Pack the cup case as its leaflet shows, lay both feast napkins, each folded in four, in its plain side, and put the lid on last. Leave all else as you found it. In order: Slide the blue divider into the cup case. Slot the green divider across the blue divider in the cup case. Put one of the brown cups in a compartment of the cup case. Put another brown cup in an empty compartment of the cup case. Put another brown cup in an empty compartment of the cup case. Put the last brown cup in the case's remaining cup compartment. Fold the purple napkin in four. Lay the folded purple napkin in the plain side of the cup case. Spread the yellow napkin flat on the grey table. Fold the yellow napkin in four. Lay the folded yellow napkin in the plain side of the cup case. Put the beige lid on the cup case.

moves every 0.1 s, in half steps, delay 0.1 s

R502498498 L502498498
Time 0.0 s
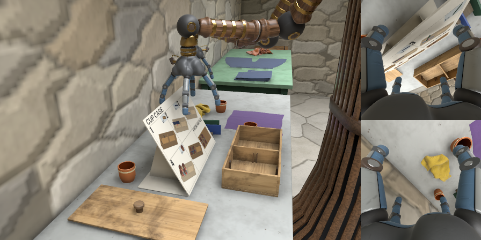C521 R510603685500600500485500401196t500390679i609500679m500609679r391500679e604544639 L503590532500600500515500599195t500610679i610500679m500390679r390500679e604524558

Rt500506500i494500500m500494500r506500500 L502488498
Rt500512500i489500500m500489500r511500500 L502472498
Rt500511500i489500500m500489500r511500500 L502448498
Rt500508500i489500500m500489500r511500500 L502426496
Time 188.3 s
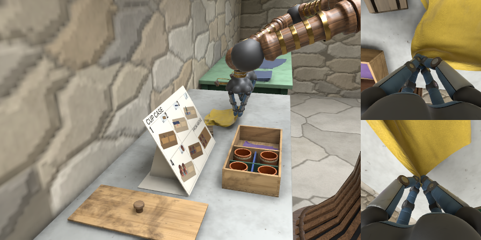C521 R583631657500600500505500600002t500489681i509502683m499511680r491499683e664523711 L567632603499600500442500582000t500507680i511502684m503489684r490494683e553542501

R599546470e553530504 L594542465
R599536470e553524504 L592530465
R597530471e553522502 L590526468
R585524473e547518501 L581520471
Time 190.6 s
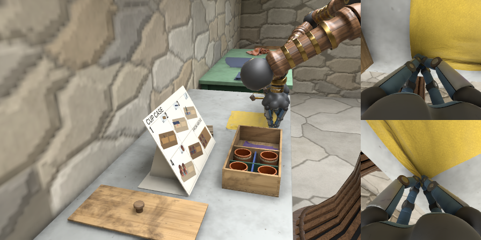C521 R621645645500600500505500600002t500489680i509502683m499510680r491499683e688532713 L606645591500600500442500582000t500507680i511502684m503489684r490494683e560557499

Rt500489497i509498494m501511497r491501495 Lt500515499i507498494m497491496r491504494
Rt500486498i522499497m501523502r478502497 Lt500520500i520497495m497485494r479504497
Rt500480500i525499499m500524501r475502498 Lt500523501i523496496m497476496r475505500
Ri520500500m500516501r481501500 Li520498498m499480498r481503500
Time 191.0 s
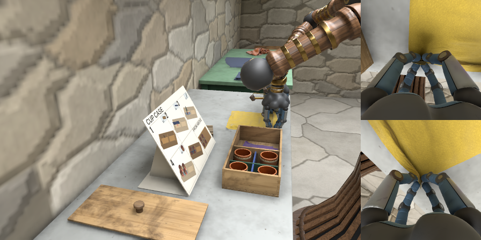C521 R621645645500600500505500600026t500478678i520500679m500523679r479500678e688532713 L605645591500600499442500582021t500523679i520500679m500482678r479498678e560557499

Rt500493501i507500500m500505500r493500501 Lt500506500i508500500m500490501r493501500
Li501500501
R502494498t500501500m500499500 L500494498t500499500m500501501r501500500
R504484499r501500500 L499480496r501500500
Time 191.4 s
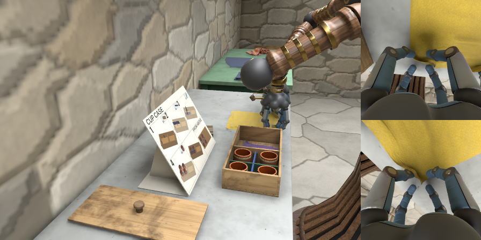C521 R621645645500600500506500600047t500467679i533500679m500533679r467500679e688532713 L605645591499600499442500582046t500533679i533500678m500467679r467500679e560557499

R502470502502490498500m500499500 L495466497500492500500
R493454505502470498500 L487452496500478500500
R483454507502452500500t500495500i505500500m500505500r495500500e451430512 L481454495498466500500t500505500i505500500m500495500r495500500
R477472510502436500500t500489500i511500500m500511500r490500500e441426509 L475472494498456500500t500511500i510500500m500490500r490500500
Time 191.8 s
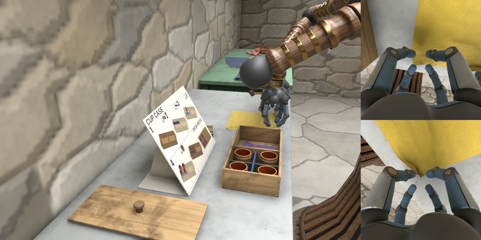C521 R620637646501600501490499600045t500468679i532500679m500532679r468500679e685526714 L603637590500600499433500575044t500532679i532500679m500468679r468500679e559555498

R478488512502428498500t500485500i515500500m500516500r485500500e436436502 L473490494498452500500t500515500i515500500m500485500r485500500
R478496514502428498500t500483500i517500500m500517500r483500500e437440498 L473498494498450500500t500517500i518500500m500482500r482500500
R476498516502428498500r487500500e436446492 L475500496498450502500
R476500514502426498500t500494500m500507500e436446490 L473500494497450505500
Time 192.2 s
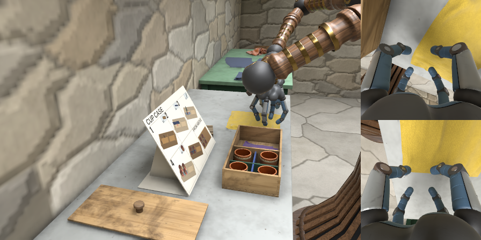C521 R615635649501600503441498580080t500450679i549500679m500549679r451500679e672511715 L597635590500600498411501545079t500550679i549500679m500451679r451500679e561558494

R476502514502426498500i503500500e446454490 L473500494498450502500
R476500514502428498500e470484492 L472502492498450502500
R478500514501428496500e481496495 L473502494499450504500
R478500514501426496500e485500496 L473502494499452504500
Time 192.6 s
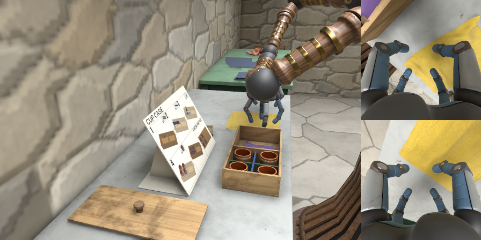C521 R609636653501600505407499536088t500446679i553500679m500553679r446500679e662502713 L591636588500600496400500508088t500554679i554500679m500446679r446500679e564563491

R476502514502426498500e479496493 L473502494499452504500
R476506512501428496500e483508495 L472506492499450504500
R478508512501430496500e483506495 L475510494499452504500
R479518511501434496500e489524496 L477518494498456502500
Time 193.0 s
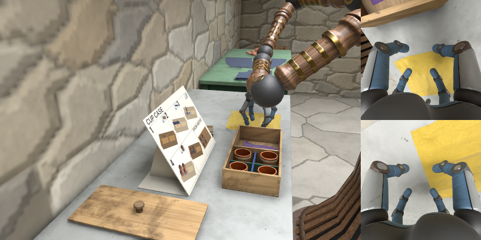C521 R604637656502600506402503481088t500446679i553500679m500553679r446500679e659502712 L584637588499600494404497471088t500554679i554500679m500446679r446500679e567568489

R483526509502448498500e489528496 L481526495498466502500
R492532503500472498500e495536497 L490532498498480502500
R498524500500488500500e504538497 L498526498500492502500
R502512498
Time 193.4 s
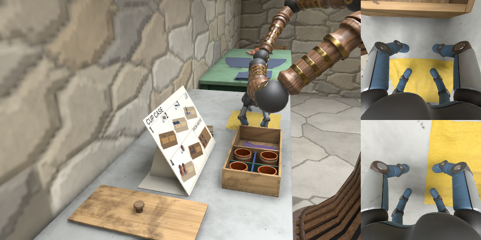C521 R601643658502600507413505451088t500446679i553500679m500553679r446500679e657507712 L581643587499600493413496451088t500554679i554500679m500446679r446500679e571573488

hold
hold
hold
R499500496 L498500498
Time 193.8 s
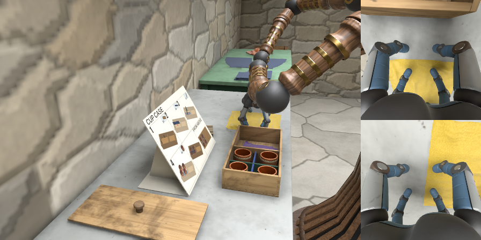C521 R601644658501600507413504451088t500446679i553500679m500553679r446500679e658510712 L581643587499600493413496450088t500554679i554500679m500446679r446500679e572574488

R495502495 L495504497
R493504495 L495506497
R497506496 L497510496
R500506498 L499512496
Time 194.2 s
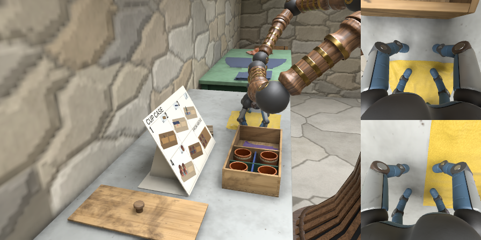C521 R600645658501600507413505451088t500446679i553500679m500553679r446500679e657511711 L580645587499600493413496451088t500554679i554500679m500446679r446500679e572574488

R502504498 L502508498
R502502498 L502506498
R502502498 L502506498
R502504498t500505500i495500500m500495500r505500500 L502506498t500494500i495500500m500505500r504499501
